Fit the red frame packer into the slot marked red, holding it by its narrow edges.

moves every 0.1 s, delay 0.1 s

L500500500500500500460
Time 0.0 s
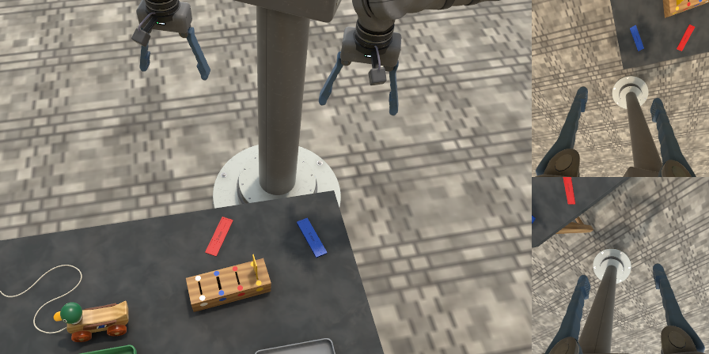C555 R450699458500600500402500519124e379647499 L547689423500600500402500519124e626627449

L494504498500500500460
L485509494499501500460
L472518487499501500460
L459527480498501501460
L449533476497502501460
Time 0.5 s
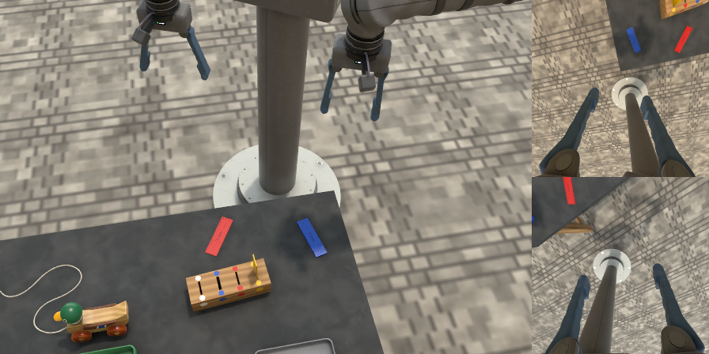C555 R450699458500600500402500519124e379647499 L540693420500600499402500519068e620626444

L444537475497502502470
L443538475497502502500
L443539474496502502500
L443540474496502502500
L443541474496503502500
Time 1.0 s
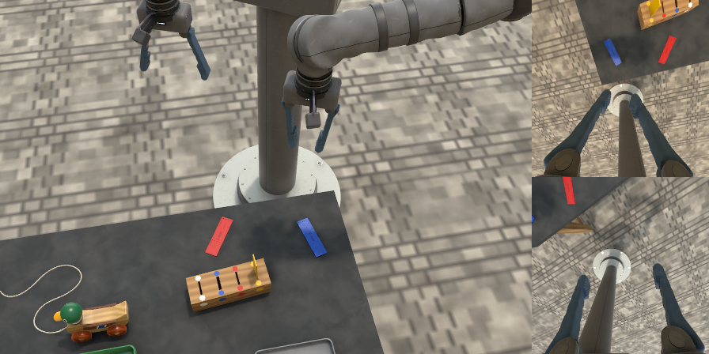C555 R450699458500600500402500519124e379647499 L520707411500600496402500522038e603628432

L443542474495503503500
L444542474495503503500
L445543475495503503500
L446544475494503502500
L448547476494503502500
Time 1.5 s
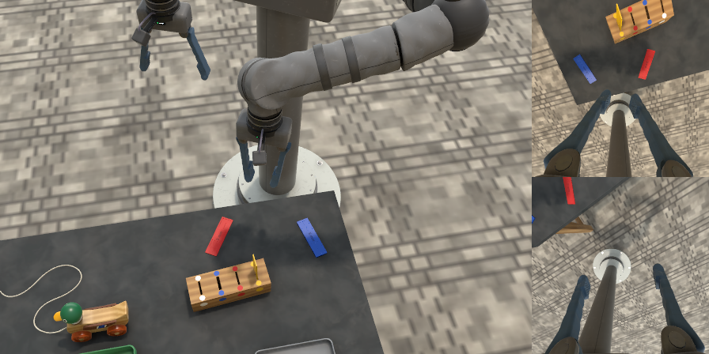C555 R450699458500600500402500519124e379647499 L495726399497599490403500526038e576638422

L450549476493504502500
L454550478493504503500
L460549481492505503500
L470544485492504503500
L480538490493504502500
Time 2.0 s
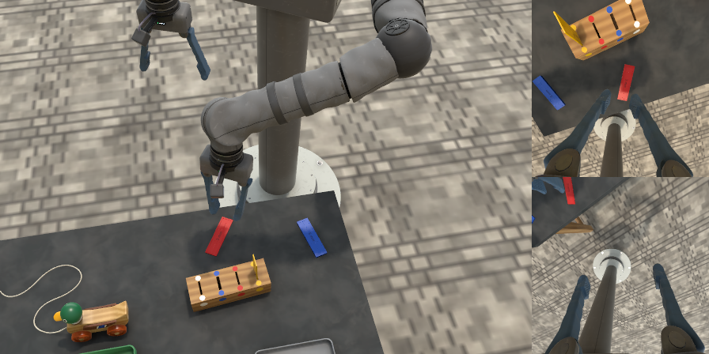C555 R450699458500600500402500519124e379647499 L477745391494598482405500531038e557651420

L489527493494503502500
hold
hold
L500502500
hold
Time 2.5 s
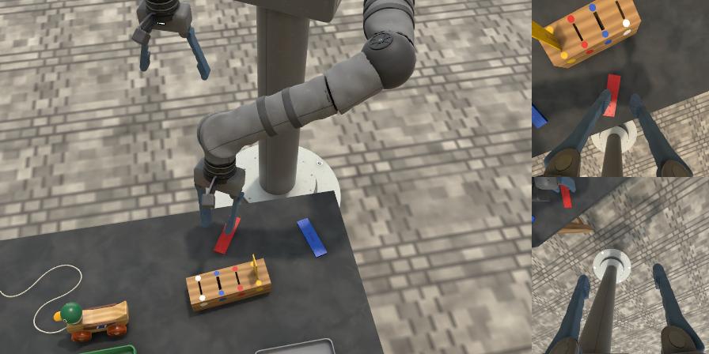C555 R450699458500600500402500519124e379647499 L474752390492597477406500534038e555656420

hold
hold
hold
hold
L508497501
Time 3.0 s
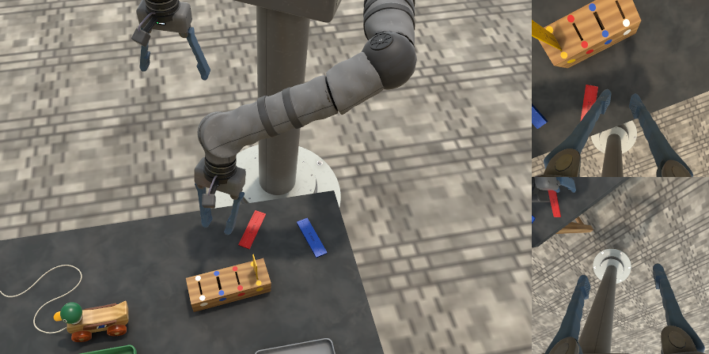C555 R450699458500600500402500519124e379647499 L474752390492597477406500534038e555656420

L516494503
L529490506500501500500
L539490509
L543493510500502500500
L541499510
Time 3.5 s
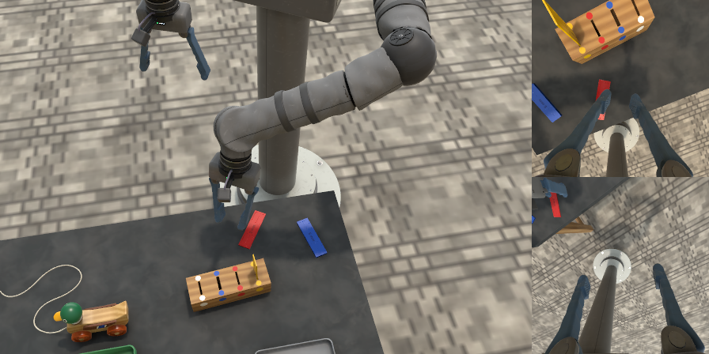C555 R450699458500600500402500519124e379647499 L485749392491597477406500535038e567652419

L531507508
L519512505501501499500
L509511503501501499500
L504507501
hold
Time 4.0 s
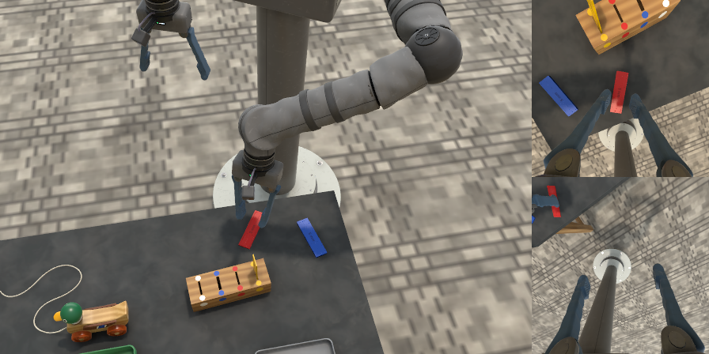C555 R450699458500600500402500519124e379647499 L494752394491597477407500536038e574652420

hold
hold
L500505500
L500509500
L499513500
L499514500
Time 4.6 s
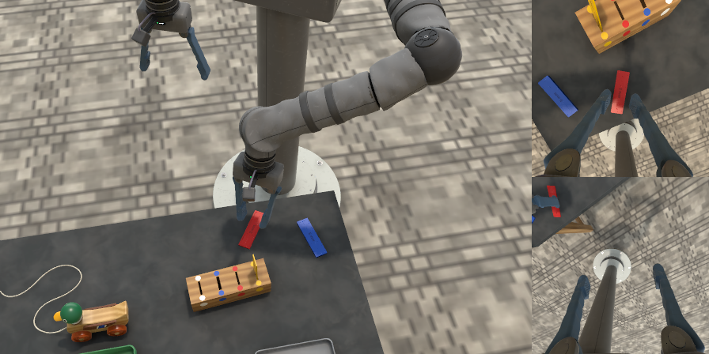C555 R450699458500600500402500519124e379647499 L494754394491597478407500536038e574653420

L499514500
L500512500
L500511500
L500509500
hold
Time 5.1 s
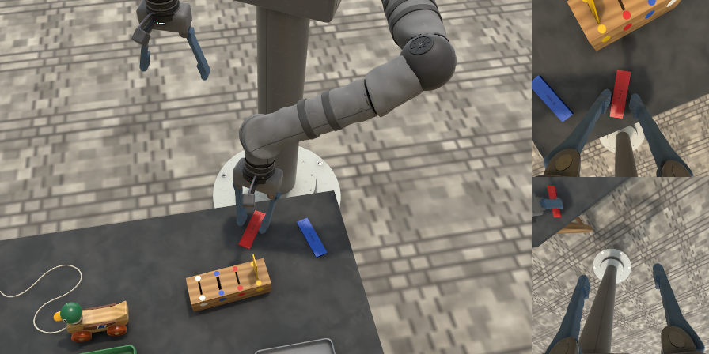C555 R450699458500600500402500519124e379647499 L494759394492597478407500536038e572657419

hold
hold
L500503500
L500504500500500500490
L500504500500500500490
L500504500500500500490
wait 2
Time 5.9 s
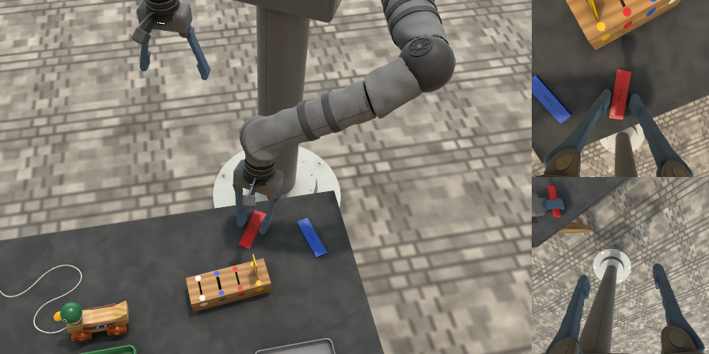C555 R450699458500600500402500519124e379647499 L494760394491597478407500537031e572657419

L501504499500500500495
hold
L501504499500500500494
hold
hold
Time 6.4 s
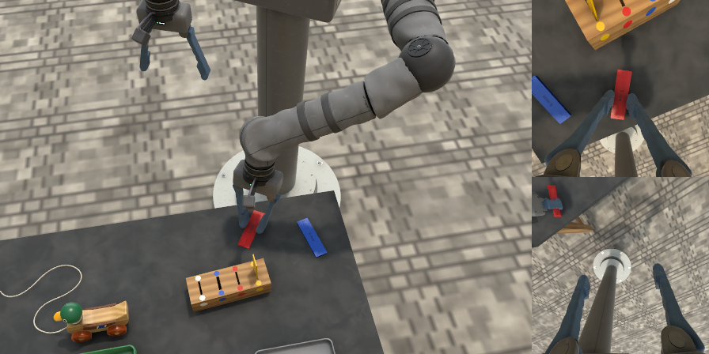C555 R450699458500600500402500519124e379647499 L494760394491597478407500537024e572657419

L500503500499500500494
hold
hold
L500501500
L501498500
L501494500
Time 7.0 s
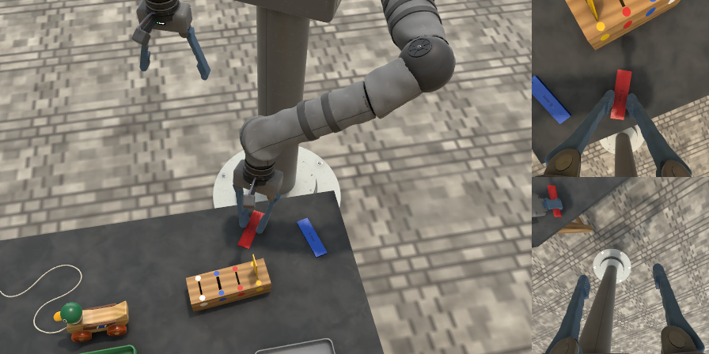C555 R450699458500600500402500519124e379647499 L494760394491597477407500537024e572657419

L500490500
L500486499
L499485500
L500489500
hold
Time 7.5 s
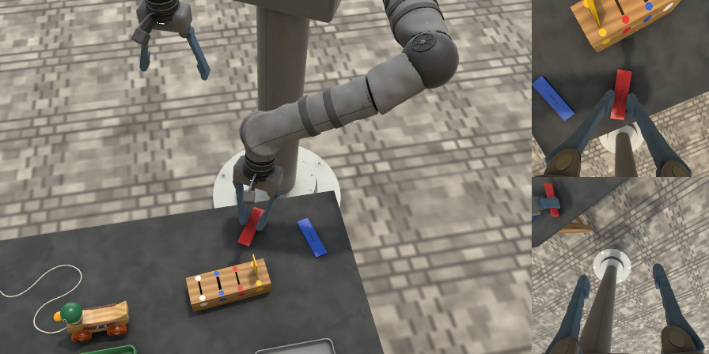C555 R450699458500600500402500519124e379647499 L494756394491597477407500537024e573655419

hold
hold
hold
L499498500500497502500
L497497500500493505500
L495495501501489510500
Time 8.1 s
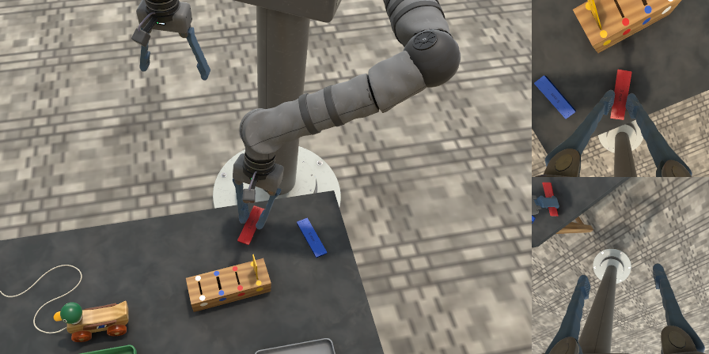C555 R450699458500600500402500519124e379647499 L493755394490597477406498534024e574654419

L493493501501485513500
L491491500501483515500
L491490498502481516500
L490489496502481517500
L491489495503481517500
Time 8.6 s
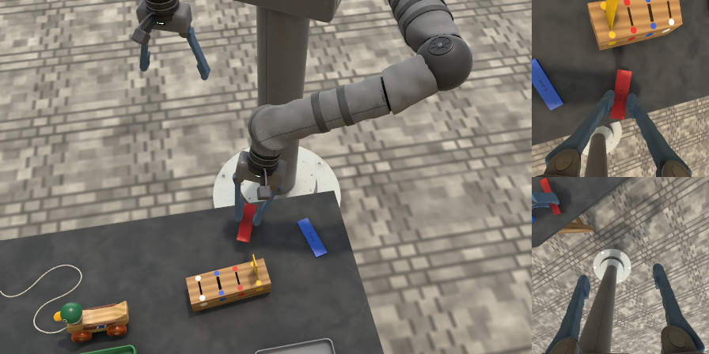C555 R450699458500600500402500519124e379647499 L490751394477594475403479511024e582658421

L491488494504482517500
L491487493505482517500
L491487492505482517500
L491487490505482517500
L492487489506483517500
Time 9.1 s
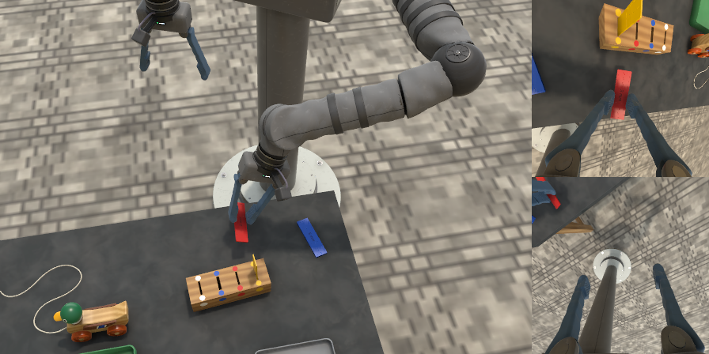C555 R450699458500600500402500519124e379647499 L486746391462588473411457484024e590664423

L493487488507483518500
L493486487507483518500
L494486487508483518500
L494486486509484517500
L495486485509485517500
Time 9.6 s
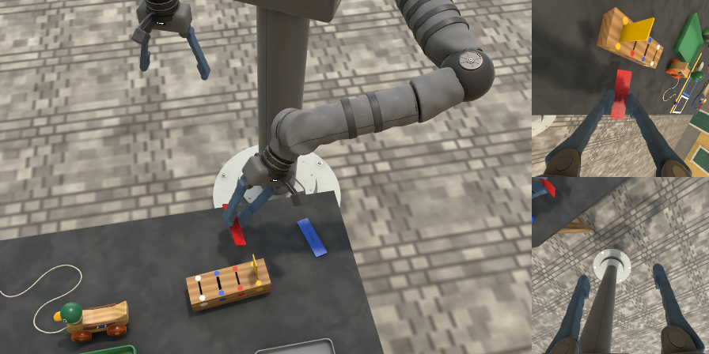C555 R450699458500600500402500519124e379647499 L483740386448580471430441460024e596670425

L495486484510485518500
L496486484510485518500
L497486484511485518500
L498487483511486518500
L498488483512487518500
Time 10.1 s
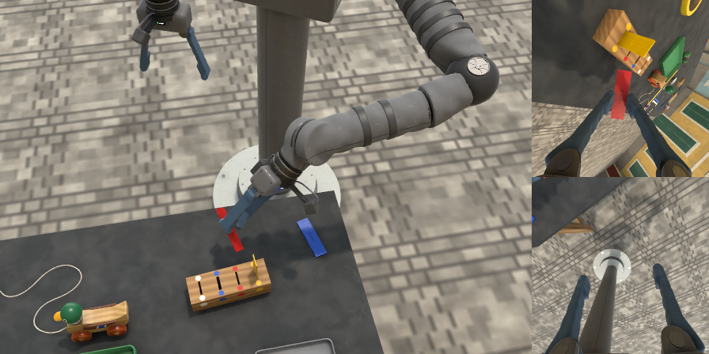C555 R450699458500600500402500519124e379647499 L482735380436571470457435438024e601675428

L499488483512487518500
L500489482513488518500
L501490482513488518500
L502491482514489518500
L503492483514489518500
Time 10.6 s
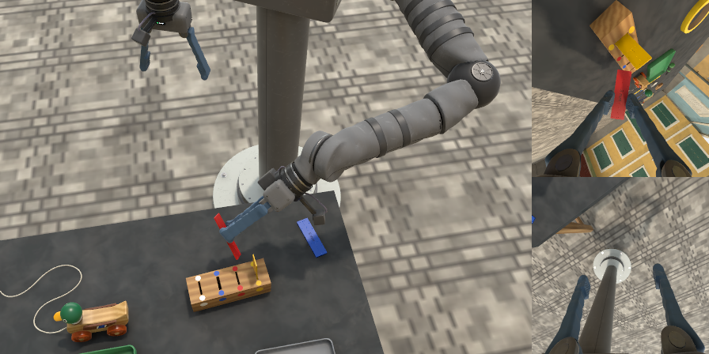C555 R450699458500600500402500519124e379647499 L482731372425559470485441421024e604681431

L504494483515490518500
L504495483515490517500
L505496483515491517500
L505497483515491518500
L506500484516492518500
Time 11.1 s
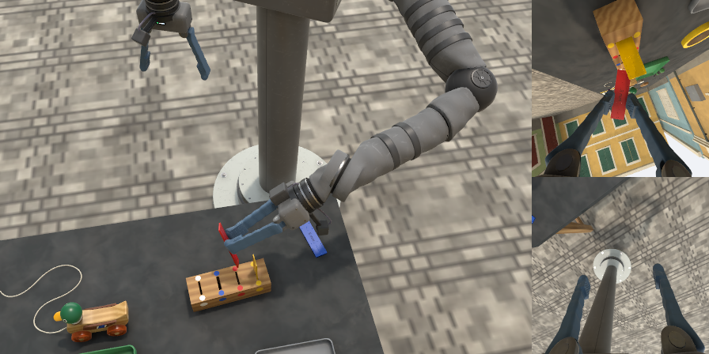C555 R450699458500600500402500519124e379647499 L483728366416546471509458410024e605688434

L506501484517492518500
L507503485517493518500
L507504486517494517500
L507506488516495516500
L507507490515496515500
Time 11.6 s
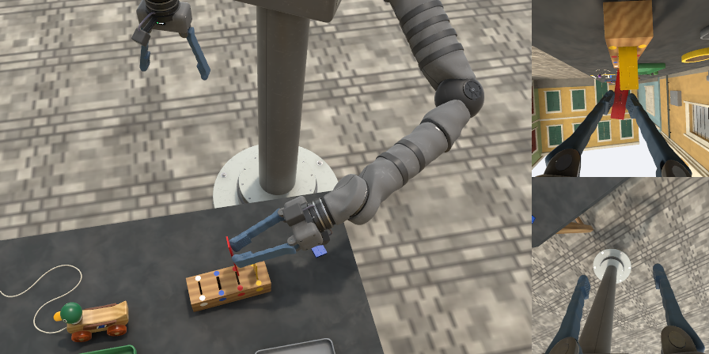C555 R450699458500600500402500519124e379647499 L486730360409532472524485404024e603699438

L506508492511497512500
L504509494508498508500
L502507497
L500504499502499502500
hold
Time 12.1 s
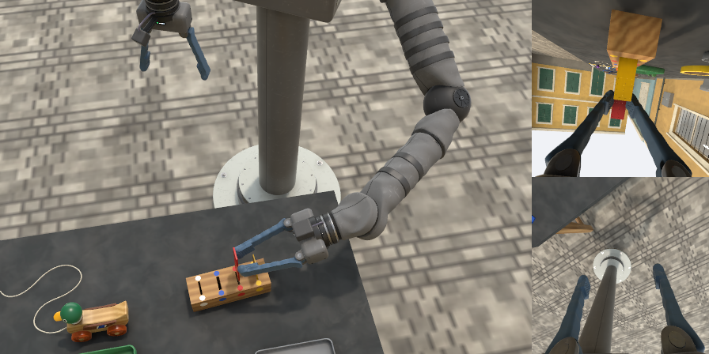C555 R450699458500600500402500519124e379647499 L488733358407525473528499404024e600705440

hold
L500500500
hold
L500502500
L499504499500500499500
L499506499
L499507499
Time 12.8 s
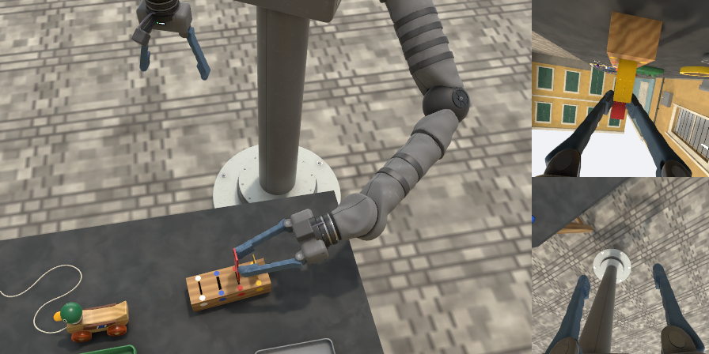C555 R450699458500600500402500519124e379647499 L488733358407524472528499404024e599706440

L500506500
L500504500
hold
L500501500
hold
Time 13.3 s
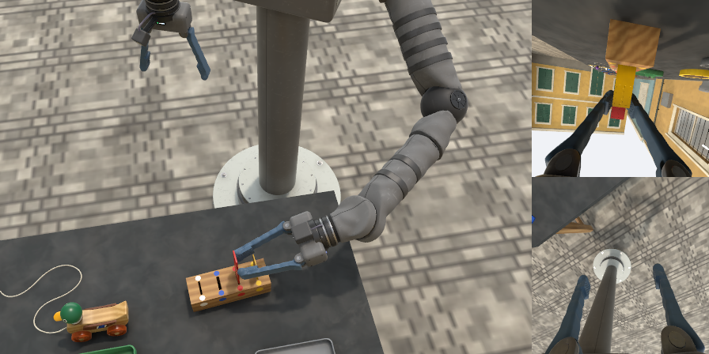C555 R450699458500600500402500519124e379647499 L487735357407525472528499404024e599707441

hold
L500502500
L500503500
L500505500
L500505500
L500506500
L500508500
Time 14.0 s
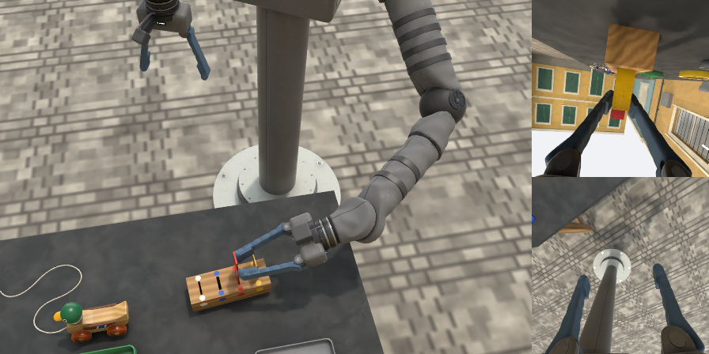C555 R450699458500600500402500519124e379647499 L487737357407525472528499404024e598708441

L500510500
L500512500
L500513500
L500513500
L500513500
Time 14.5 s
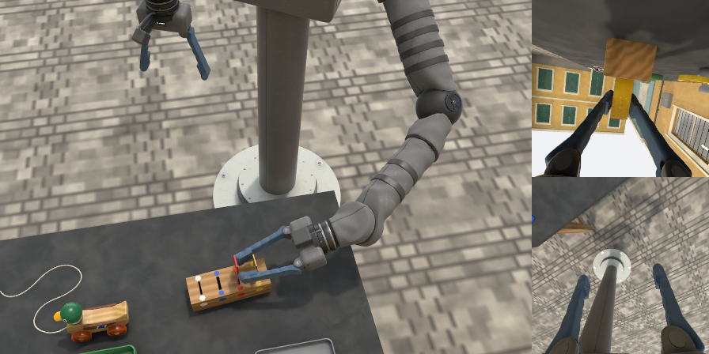C555 R450699458500600500402500519124e379647499 L487741357407525473528499404024e596710442

L500511500
L500508500
L500506500
hold
hold
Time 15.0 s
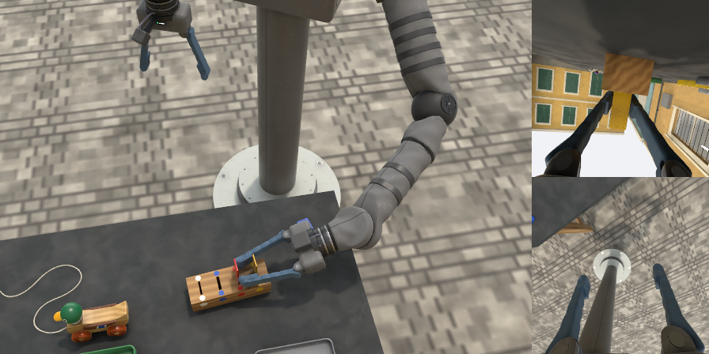C555 R450699458500600500402500519124e379647499 L487745357407525472528499404024e595711442

hold
hold
hold
L500501500500500500520
hold
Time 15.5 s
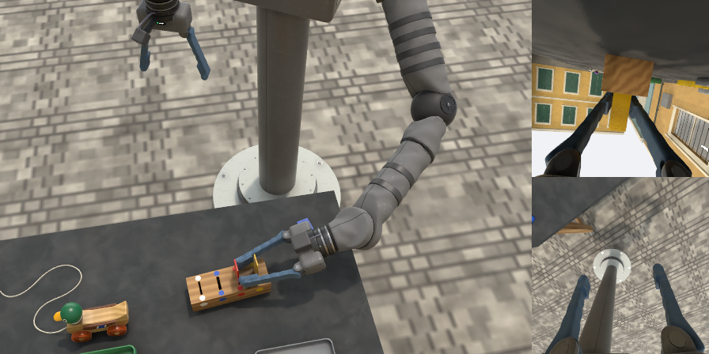C555 R450699458500600500402500519124e379647499 L487745357407525472528499404024e595712443

hold
hold
hold
hold
L500498500500500500516
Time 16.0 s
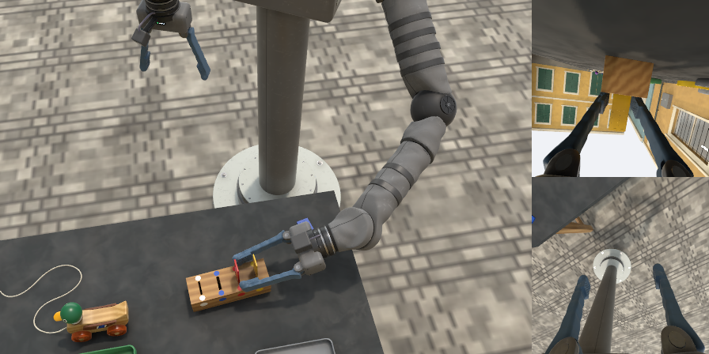C555 R450699458500600500402500519124e379647499 L488745357407525472528499404044e595712443

L504491502
L509482503
L518469505
L525459507
L529455508
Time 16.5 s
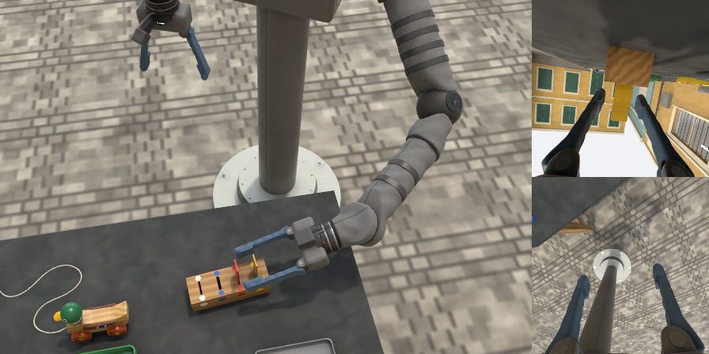C555 R450699458500600500402500519124e379647499 L491739358407525472528499404060e602707443

L528458509
L524465507
L518473506
L512483504
hold
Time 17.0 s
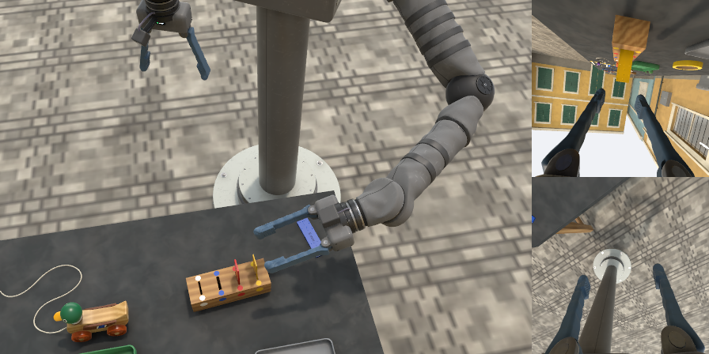C555 R450699458500600500402500519124e379647499 L501724361407525472529499404060e614699445

hold
hold
hold
hold
hold
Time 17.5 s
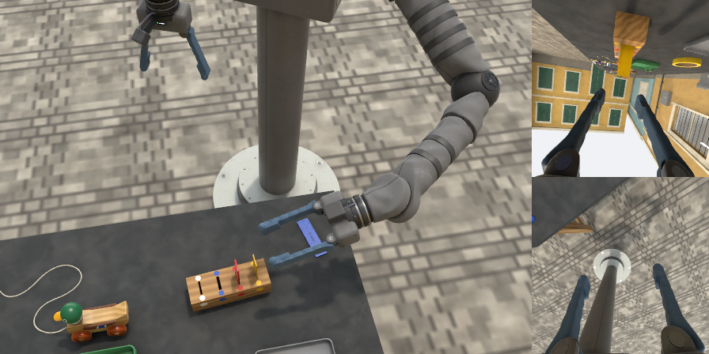C555 R450699458500600500402500519124e379647499 L502722362407525472528499404060e614699445

hold
hold
hold
hold
hold
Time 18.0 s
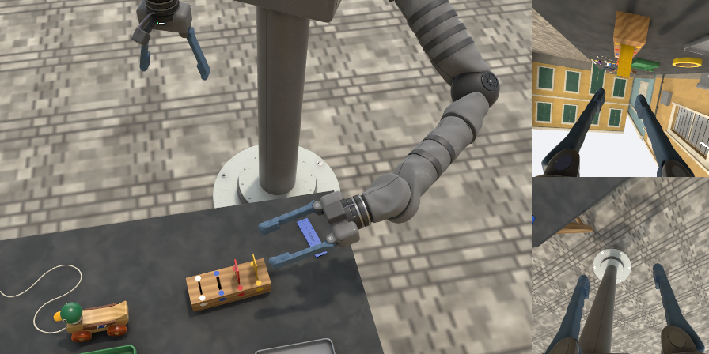C555 R450699458500600500402500519124e379647499 L502723362407525472528499404060e614699445

done
